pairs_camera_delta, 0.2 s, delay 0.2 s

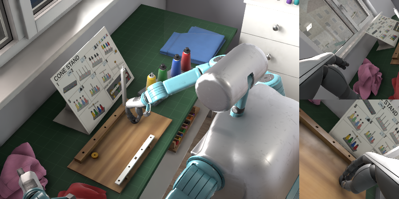R -66 84 1762, -1 73 69, -86 -36 37, 11, tips 15 34 124, 24 58 126, 6 61 125. L -351 278 1214, -19 46 87, 52 79 -31, 96, tips 15 12 123, 21 -106 124, 4 -106 125. Base. Camera 2034, 0 -73 -69

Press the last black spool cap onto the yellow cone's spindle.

R: position x=+0 y=-22 z=-21 grip=-11 thumb thumb_x=+1 thumb_y=+12 thumb_z=-3 index index_x=-1 index_y=-6 index_z=-2 middle middle_x=+0 middle_y=-5 middle_z=-2 | L: position x=+0 y=+0 z=+0
